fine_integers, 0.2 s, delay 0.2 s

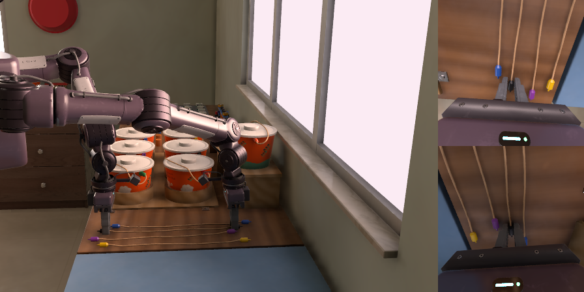R 647 -299 14, 4 -3 -100, 53 85 -1, 12. L 331 -102 13, 0 -1 -100, -53 -85 1, 14. Base. Camera -230 -1315 644, 60 75 -28, 78 -62 2
64665,-29905,1417,8463,29790,-298,1181,33120,-10233,1327,30122,-8678,-2,1408,0,0,0

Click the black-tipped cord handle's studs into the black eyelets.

64587,-29902,1854,8463,29775,-312,760,33158,-10304,1799,30120,-8677,-1,760,-3,-4,-3
